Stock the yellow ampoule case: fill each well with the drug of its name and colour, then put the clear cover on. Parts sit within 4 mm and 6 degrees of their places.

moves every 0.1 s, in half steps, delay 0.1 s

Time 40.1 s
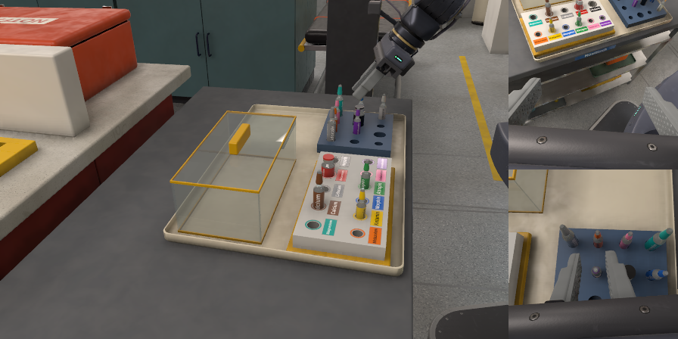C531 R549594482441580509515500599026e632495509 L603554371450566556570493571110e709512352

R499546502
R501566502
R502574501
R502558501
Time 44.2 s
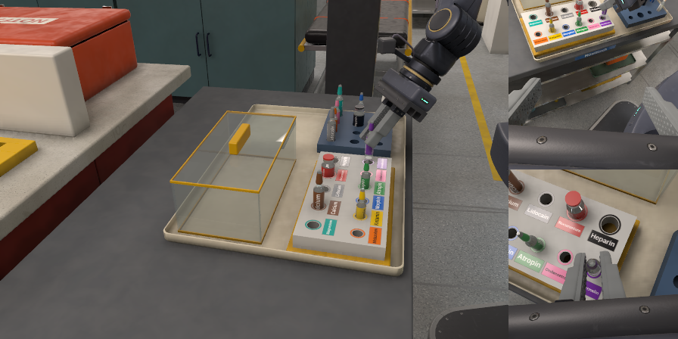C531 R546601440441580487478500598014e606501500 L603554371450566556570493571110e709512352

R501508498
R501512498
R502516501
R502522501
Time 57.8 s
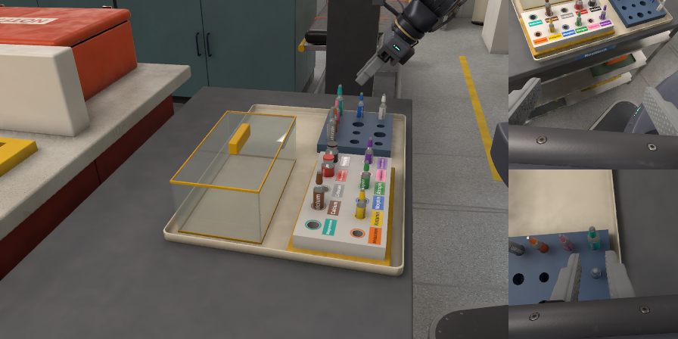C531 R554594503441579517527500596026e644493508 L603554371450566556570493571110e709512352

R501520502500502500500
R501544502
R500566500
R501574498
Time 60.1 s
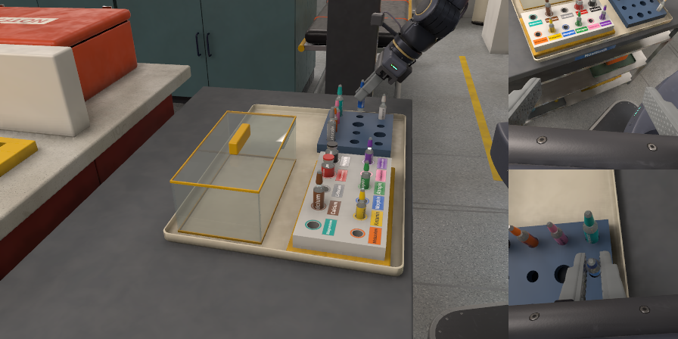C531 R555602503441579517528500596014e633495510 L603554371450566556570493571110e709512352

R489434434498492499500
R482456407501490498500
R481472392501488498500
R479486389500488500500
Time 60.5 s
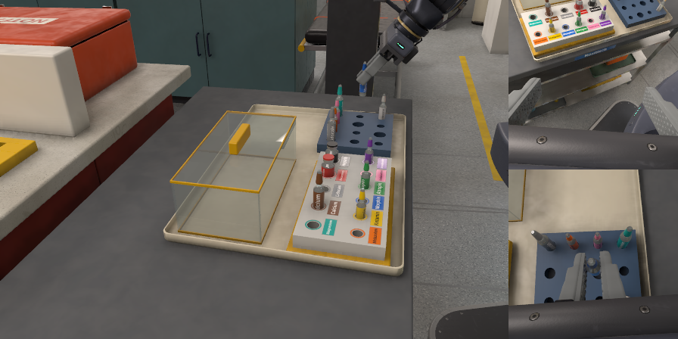C531 R552589488440579514522499598014e642493508 L603554371450566556570493571110e709512352

R479490385498488501500
R479492385498486501500e426510490
R479492385500486500500e422514482
R479494389500488500500
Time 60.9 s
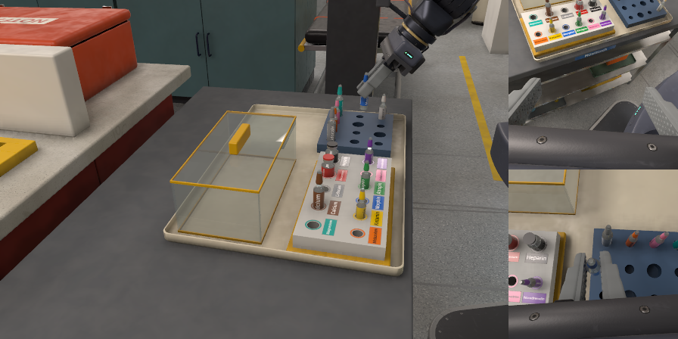C531 R547587464439579508513500599014e628495507 L603554371450566556570493571110e709512352

R479494383500486500500
R480494387500486500500
R480496387500486500500
R479498389498488501500
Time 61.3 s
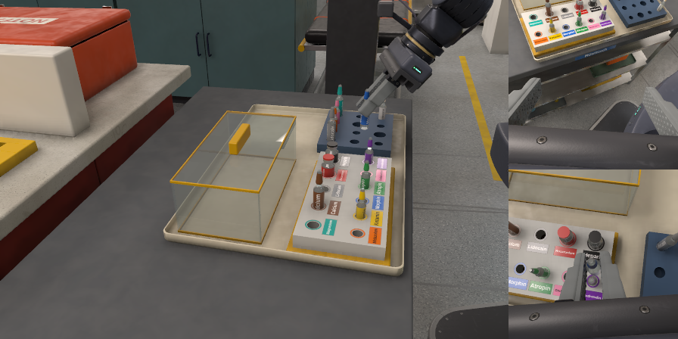C531 R543586439439579502503499600014e611498499 L603554371450566556570493571110e709512352

R481500390498488501500
R482506388499486502500
R483518397499488502500
R487538425500492500500
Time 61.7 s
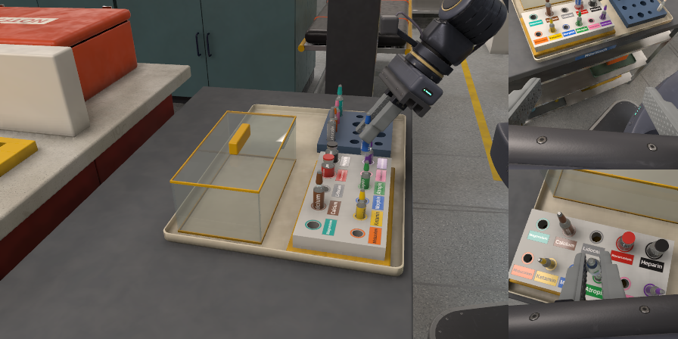C531 R538587415439579496494500600014e598504485 L603554371450566556570493571110e709512352

R495558469
R501560498
R503544505
R501524502
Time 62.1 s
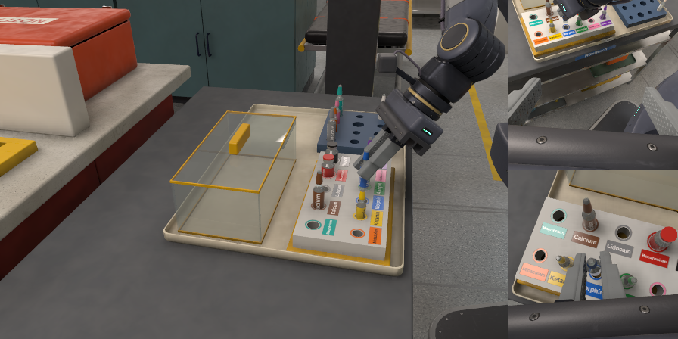C531 R537598408439579495491500600014e590510475 L603554371450566556570493571110e709512352

R501510502
hold
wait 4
R503498503
hold
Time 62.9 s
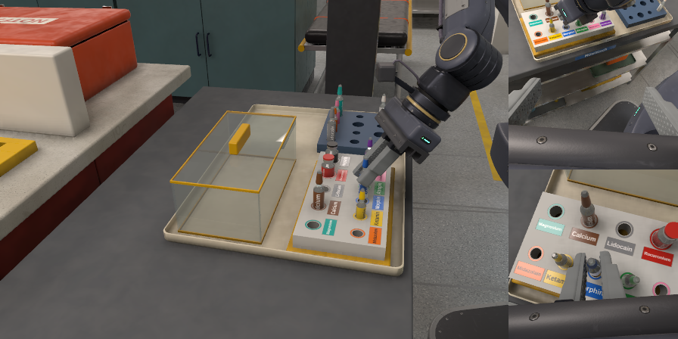C531 R537601408439579495491500600014e589511474 L603554371450566556570492571110e709512352

hold
hold
R501502502
R501506502
R502512501
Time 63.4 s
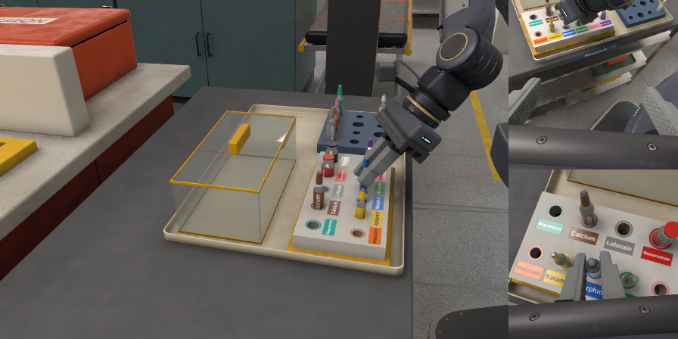C531 R537601408439579495491500600014e589511474 L603554371450566556570492571110e709512352

R502516501
R502520501
R501522502
R501524502
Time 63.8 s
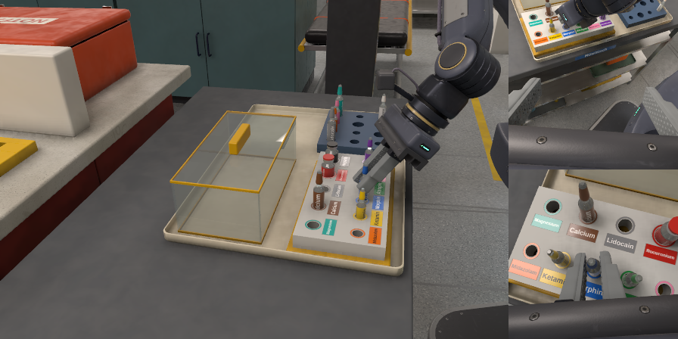C531 R537604408439579495491500600014e588512473 L603554371450566556570492571110e709512352

R501518502499500502512
R502510501
R502504501
hold
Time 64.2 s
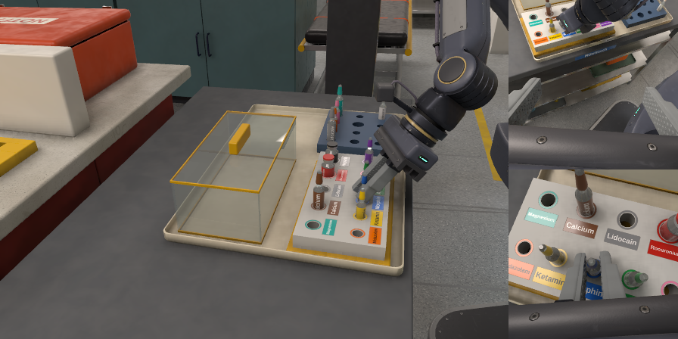C531 R537609408439579495491500600014e587514471 L603554371450566556570492571110e709512352

hold
hold
hold
hold
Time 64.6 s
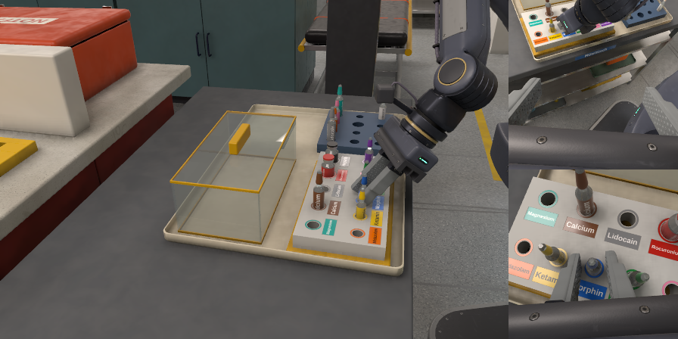C531 R537609408439579495491500600026e586514471 L603554371450566556570492571110e709512352

R502480501e500496513
R501460502e509488519
R501432504
R499416510
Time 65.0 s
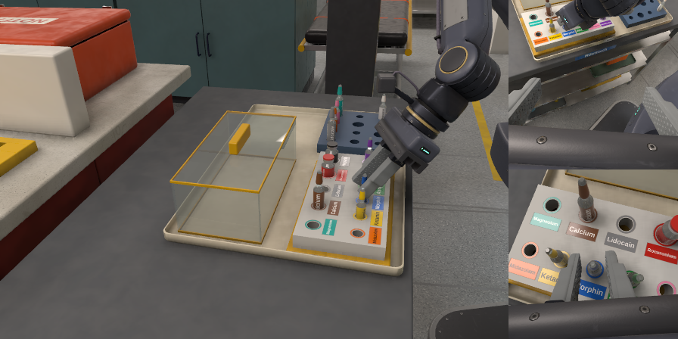C531 R537603409439579495491500600026e587513473 L603554371450566556570492571110e709512352

R498422541500502500500
R497446579500504500503
R496468601500504500500
R496486610500506500500
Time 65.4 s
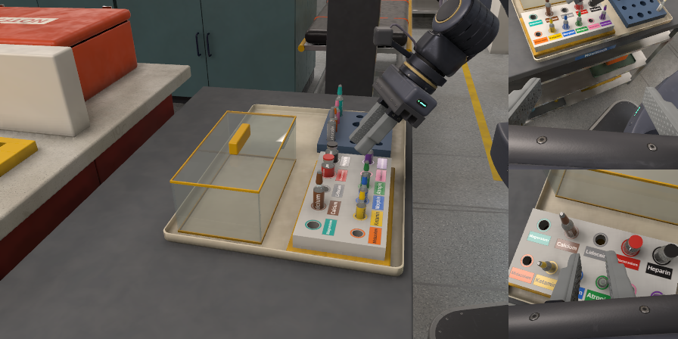C531 R536589419438579496493500600027e595505484 L603554371450566556570492571110e709512352

R495496611500506500500
R496500610499506502500
R495502611499506502500
R497504608500506500500
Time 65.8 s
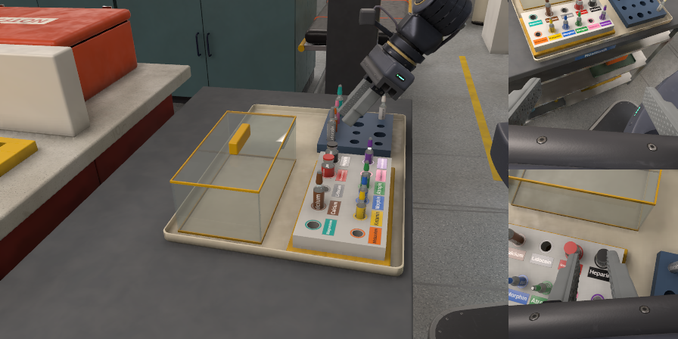C531 R535588443438578498497500600029e606501498 L603554371450566556570492571110e709512352

R496506610500506500500
R495508605500506500500
R495510591502506501500
R497512570
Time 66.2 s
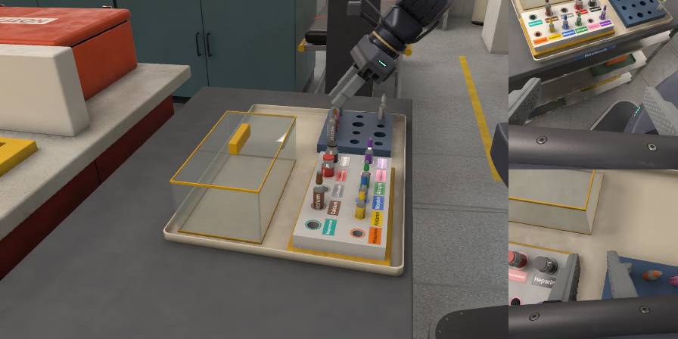C531 R534590466438578501501500600029e617498507 L603554371450566556570493571110e709512352

R498514548499502502500
R501516525
R501510511500502500500
hold
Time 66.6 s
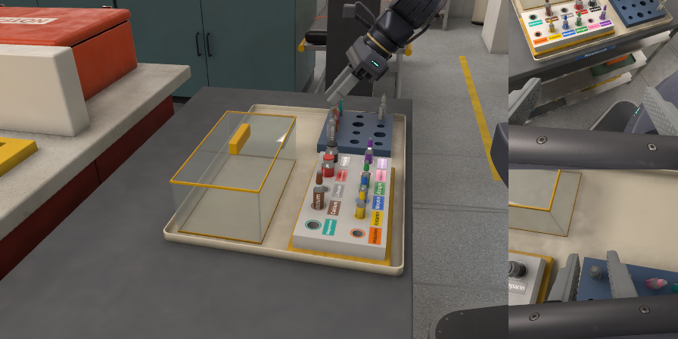C531 R534593475437578501503500600029e620498509 L603554371450566556570493571110e709512352

hold
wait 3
R500500500
hold
R500500500
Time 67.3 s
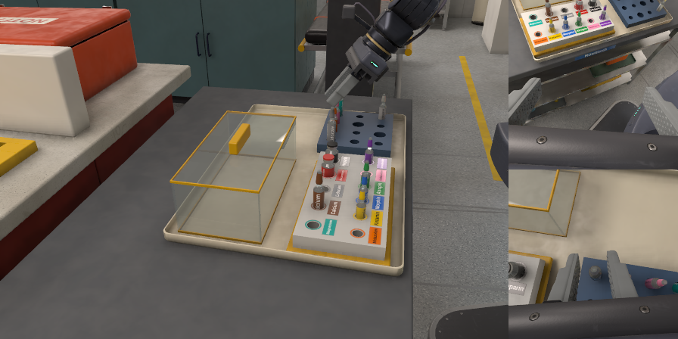C531 R533593475437578502503500600029e620498509 L603554371450566556570493571110e709512352

hold
hold
R502518499
R502540499
R500556500
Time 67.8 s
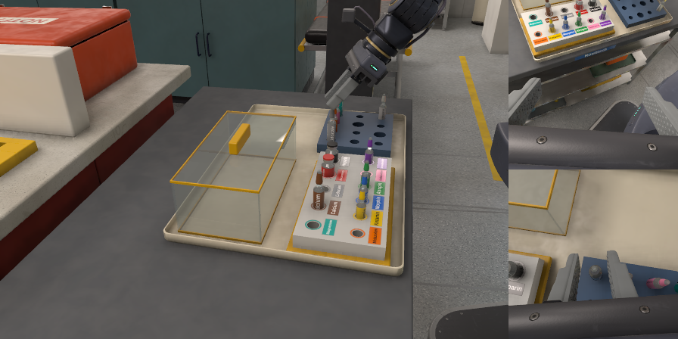C531 R534596474437578502503500600029e618499509 L603554371450566556570493571110e709512352

R500564500
R502552501
R502534501
R502516501
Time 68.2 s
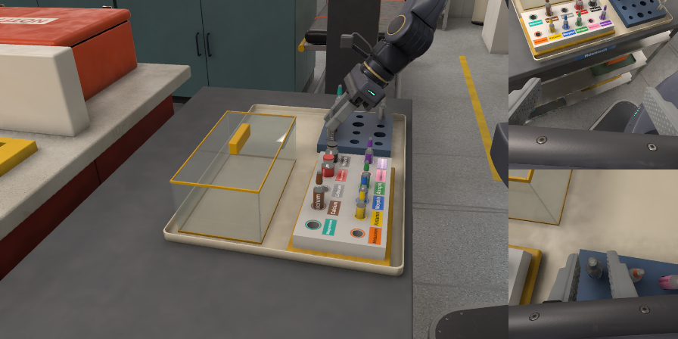C531 R533608474437578502503500600029e608503509 L603554371450566556570493571110e709512352

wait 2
R502498501500500500485
hold
R500500500
hold
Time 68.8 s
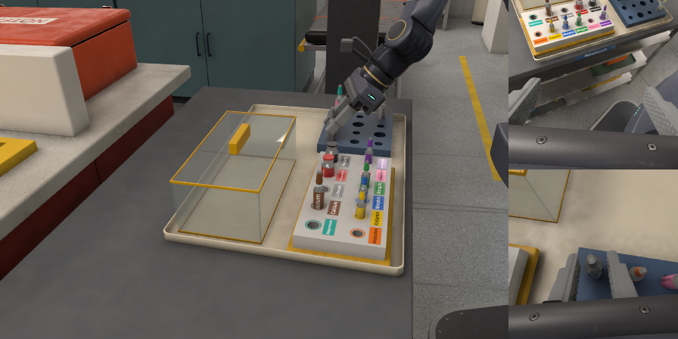C531 R534609474437578502503500600029e607504509 L603554371450566556570493571110e709512352

hold
hold
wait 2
R502482501
R502462501
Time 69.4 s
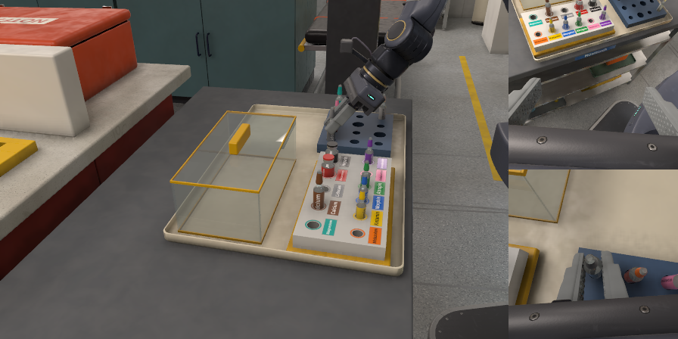C531 R533609474437578502503500600017e607504509 L603554371450566556570493571110e709512352

R501436498
R499420489500498500500
R494424458500494500500
R487442427500490500500
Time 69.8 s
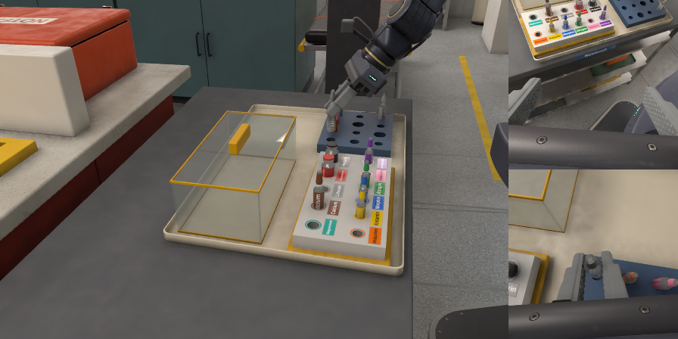C531 R533595472437578501502500600017e617498507 L603554371450566556570493571110e709512352

R482464409500488500500e469508486
R480478400500488500500
R479486397500488500500
R480490394500486500500
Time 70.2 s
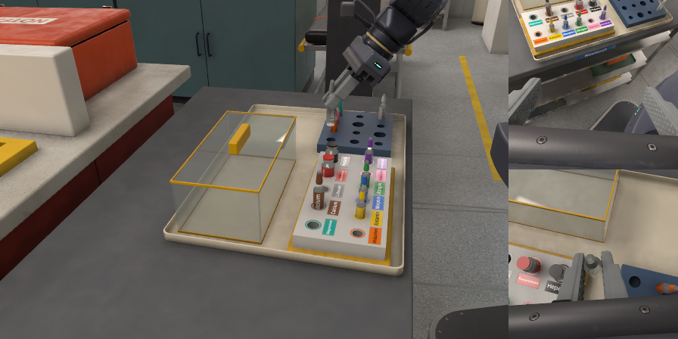C531 R530588455437578497495500600017e611500504 L603554371450566556570493571110e709512352

R480492394499486502500
R481496396499486502500
R482506401500486500500
R482516407500488500500
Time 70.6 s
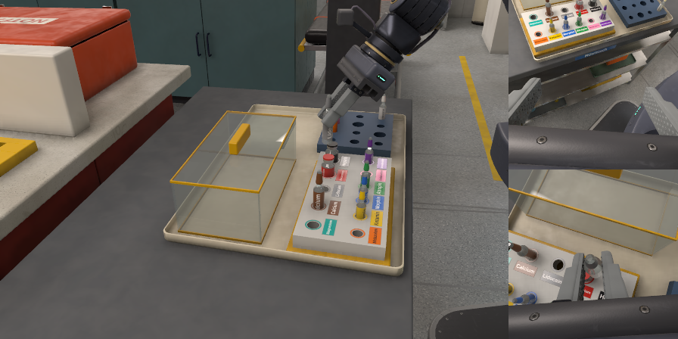C531 R525587432438578491485500599017e600504495 L603554371450566556570493571110e709512352

R488534438498492501500
R496548472
R500544492
R502530501
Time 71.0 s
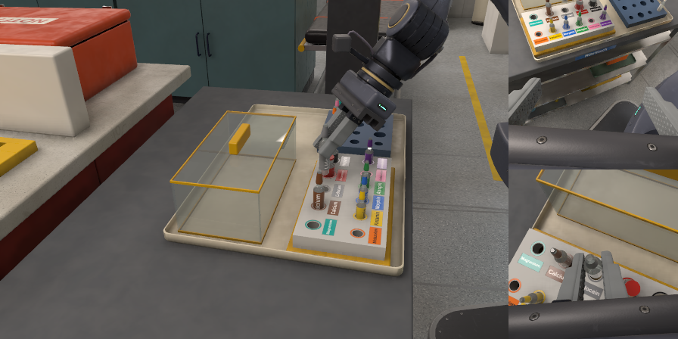C531 R522594418439578486479500598017e590510486 L603554371450566556570493571110e709512352

R504514501
R503504503
R501498502
hold
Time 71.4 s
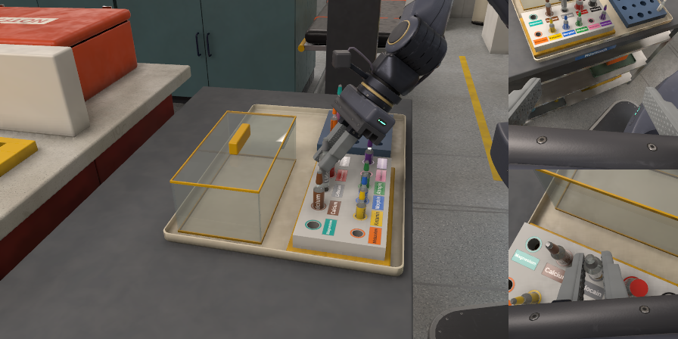C531 R522599418439578486479500598017e589511484 L603554371450566556570492571110e709512352

hold
hold
hold
R501498502
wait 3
R501502502
R501508502
R503512503
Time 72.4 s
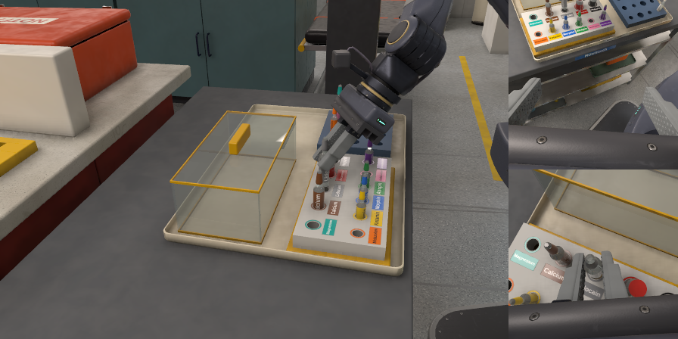C531 R522599418438578486479500598017e589511485 L603554371450566556570492571110e709512352

R504516501
R502520501
R502524501
R502522501
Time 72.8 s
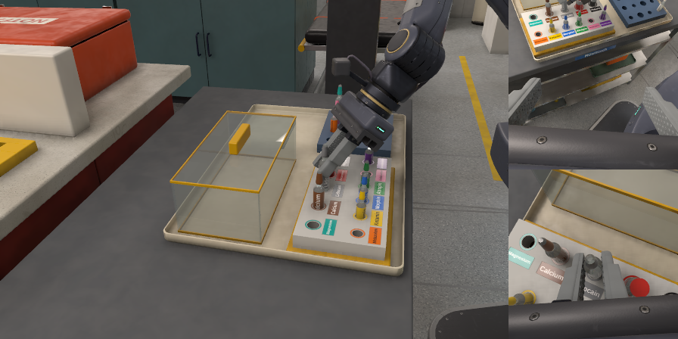C531 R522602418438578486479500598017e587512484 L603554371450566556570493571110e709512352

R502518501500500500512
R502510501
R502504501
hold
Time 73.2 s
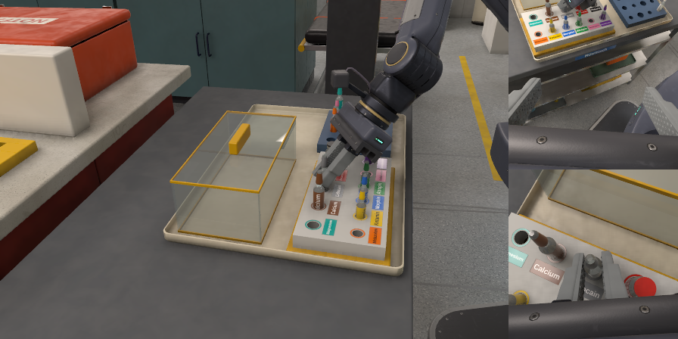C531 R522607418439578486479500598020e586514482 L603554371450566556570492571110e709512352

hold
hold
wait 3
R501480502
R501456502
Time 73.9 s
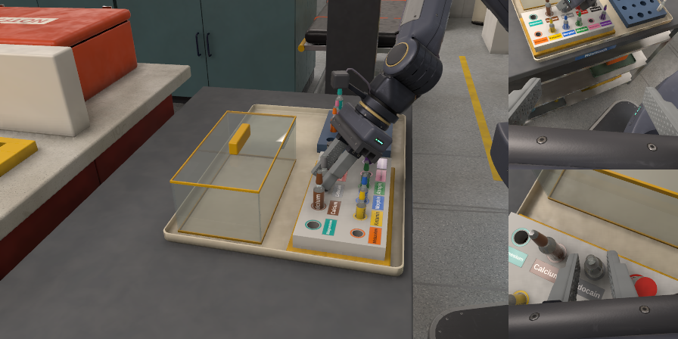C531 R522607418439578486479500598029e586514482 L603554371450566556570492571110e709512352

R504428501
R504408507
R509414534500504500500
R515436569500510500497
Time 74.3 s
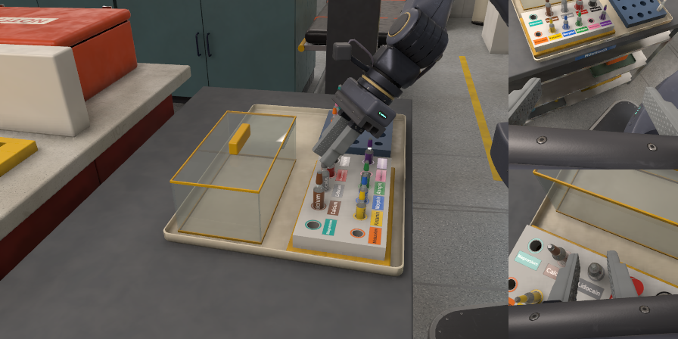C531 R522593419439578486479500598029e591509486 L603554371450566556570492571110e709512352

R521472596500516500500
R523496609500518500500
R524512614502518501500
R526516614502518501500
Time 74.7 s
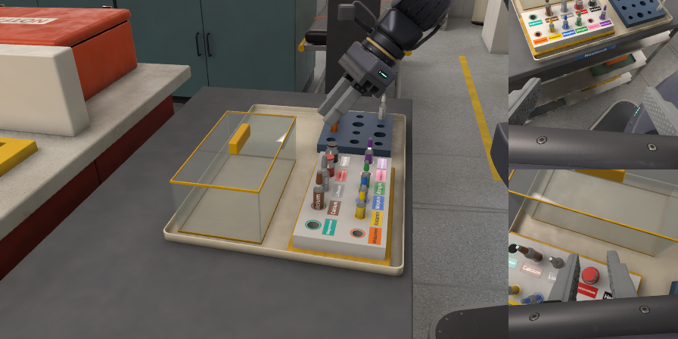C531 R526585437437578492489500599026e603502497 L603554371450566556570492571110e709512352

R525520616500518500500
R525520616500518500500
R525522612500518500500
R524522608500518500500
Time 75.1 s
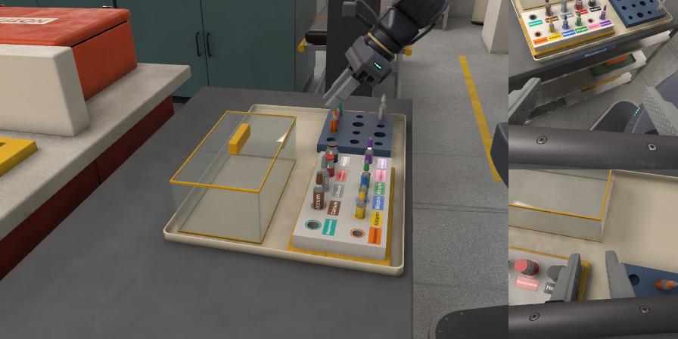C531 R531589462437577501502500600026e615498505 L603554371450566556570492571110e709512352

R522522592500516500500
R520524579501512498500
R512524552501508498500
R506520527502504501500
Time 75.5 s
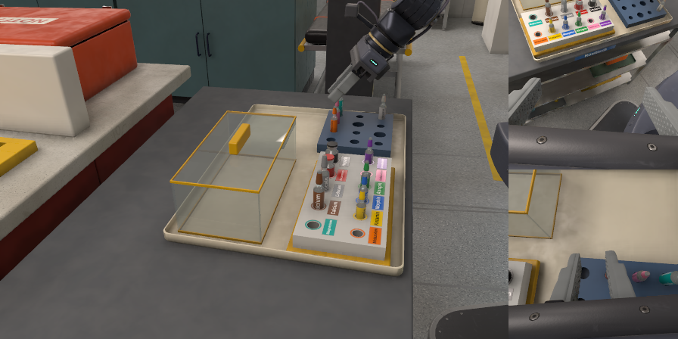C531 R536594482437578508513500599026e622497508 L603554371450566556570493571110e709512352

R503512511
R501504502500502500500
hold
hold
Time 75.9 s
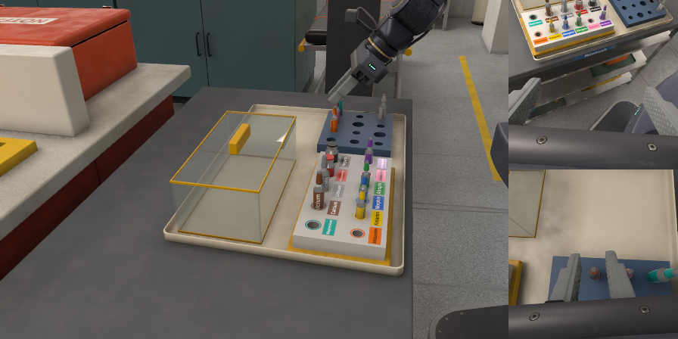C531 R536598486437577510515500599026e621497509 L603554371450566556570493571110e709512352

hold
hold
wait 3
R502516499
R502536499
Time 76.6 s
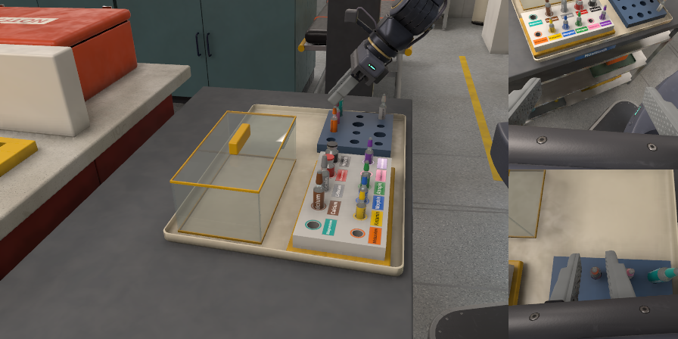C531 R536598485437577510515500599026e621498509 L603554371450566556570493571110e709512352

R502552501e455522511
R499556502
R500546500
R502530499
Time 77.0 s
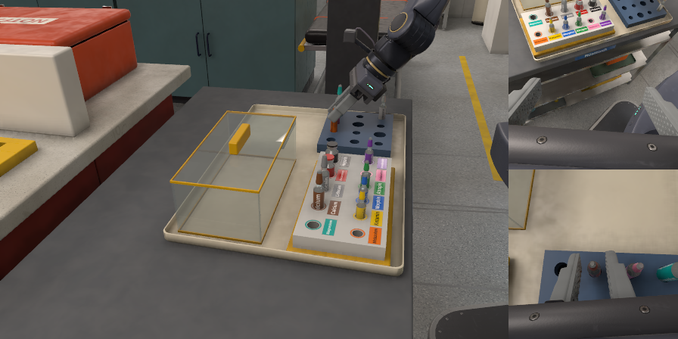C531 R536609485438578510515500599026e612502510 L603554371450566556570493571110e709512352

R502512501
R502504501500498500500
hold
R502498501500500500485
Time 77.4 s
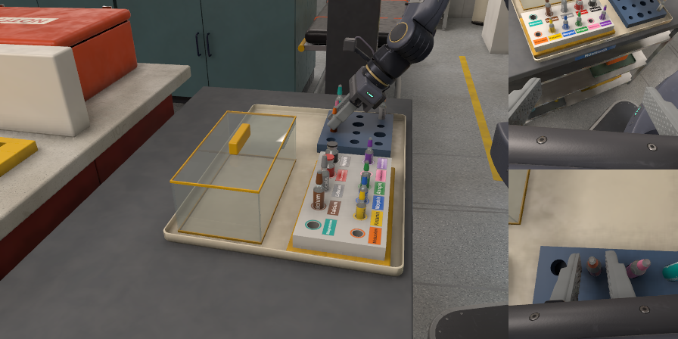C531 R537612485438578509515500599026e609504511 L603554371450566556570493571110e709512352

hold
hold
R500500500
hold
hold
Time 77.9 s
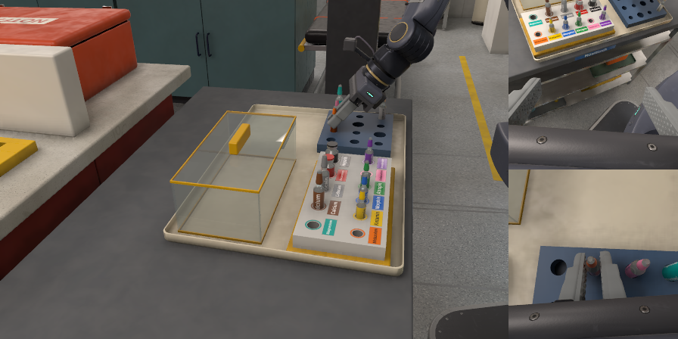C531 R537612485438578510515500599014e609504511 L603554371450566556570493571110e709512352

hold
R502500501500500500496
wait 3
R502480501
R502456501
R501426498
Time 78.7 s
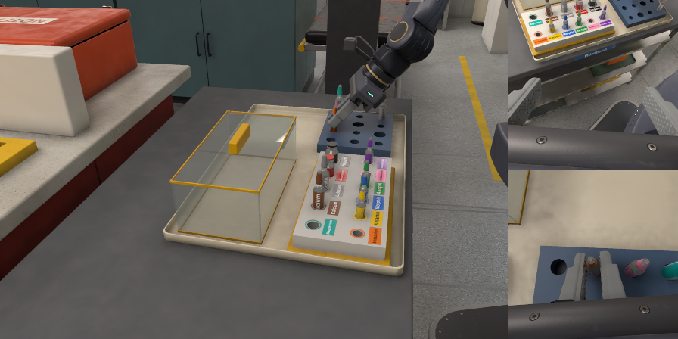C531 R537609485438578509515500599014e613501510 L603554371450566556570493571110e709512352

R500408492
R499414456500496500500
R495440419500494500500
R493462393500492500500
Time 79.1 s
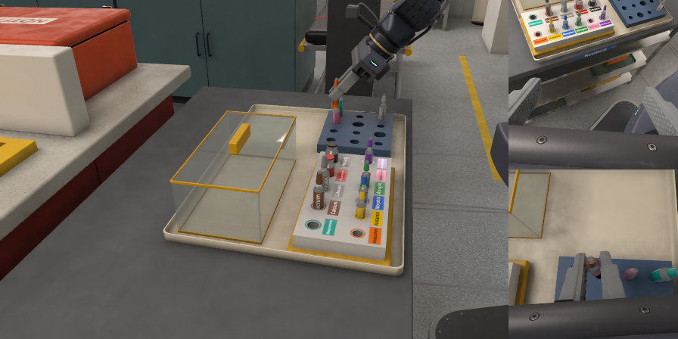C531 R536592479437577508513500599014e622496507 L603554371450566556570493571110e709512352

R494480388500492500500
R495488386500492500500
R496490384500492500500
R494492381500492500500
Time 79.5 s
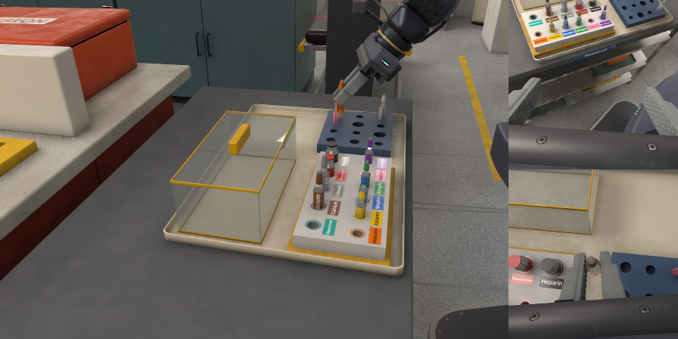C531 R535587455437578505507499600014e612498500 L603554371450566556570493571110e709512352

R493492385499492502500
R496494384498490501500
R496494384498490499500
R495496386500492500500
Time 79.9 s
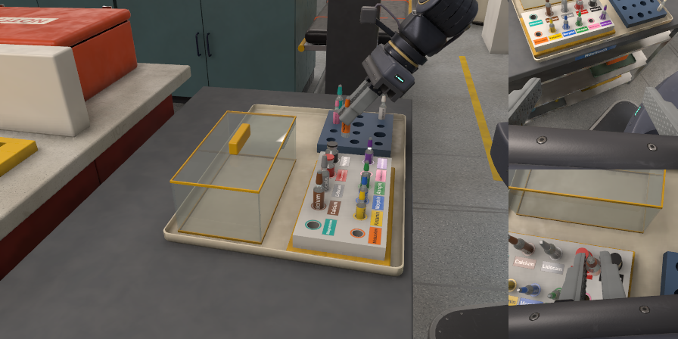C531 R534586433437577501502500600014e603501491 L603554371450566556570493571110e709512352

R496496384499492502500
R496498384499490502500
R495500386500490500500
R496510390500492500500e465542422
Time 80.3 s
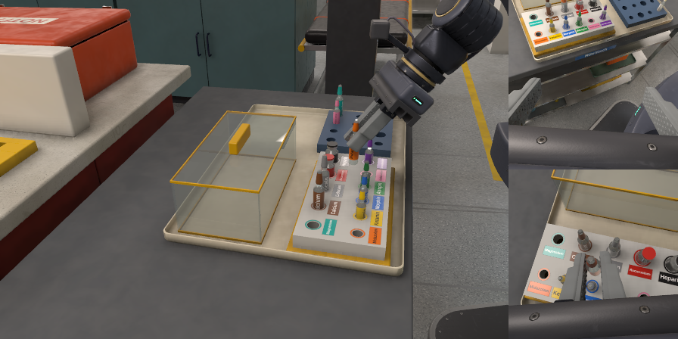C531 R532586404437578497495500600014e592508471 L603554371450566556570493571110e709512352

R497522401498494501500
R497546441498494501500
R499564481
R501558502
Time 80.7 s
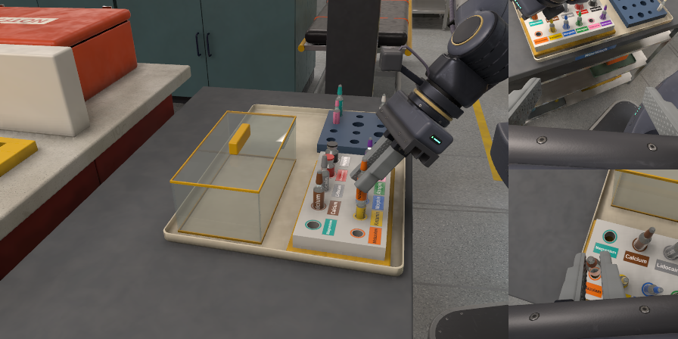C531 R531591387437578494491500600014e587515460 L603554371450566556570492571110e709512352

R503536505
R501516502
hold
R501498502
